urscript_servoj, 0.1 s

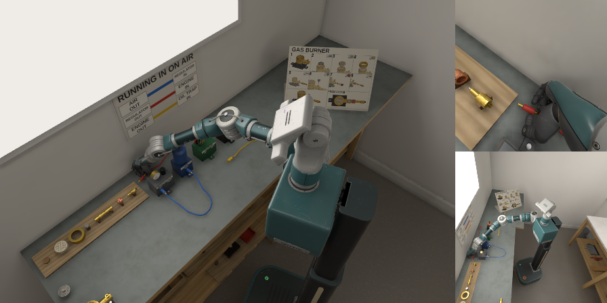R joints 75 20 -103 47 -101 36 -130, 733 -96 -3, -9 27 -96, 98 -14 -13, 13, tips 17 26 106, 18 66 106, 7 43 74, -10 40 66, -21 39 59. Torso joints 761. Base. Camera 8 547 1227, 28 -58 -77, -92 -40 -3
servoj([1.3009, 0.3562, -1.7904, 0.8181, -1.7688, 0.6271, -2.2733])
rq_move(221)
set_thumb([0.017, 0.026, 0.106])
set_index([0.018, 0.066, 0.106])
set_middle([0.007, 0.043, 0.074])
set_ring([-0.010, 0.040, 0.066])
set_little([-0.021, 0.039, 0.059])
set_torso([0.761])
set_base([0.000, 0.000, 0.0000])

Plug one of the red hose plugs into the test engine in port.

servoj([1.3066, 0.3627, -1.7915, 0.8318, -1.7704, 0.6360, -2.2670])
rq_move(219)
set_thumb([0.017, 0.027, 0.106])
set_index([0.017, 0.067, 0.107])
set_middle([0.006, 0.043, 0.074])
set_base([0.000, 0.000, -0.0001])
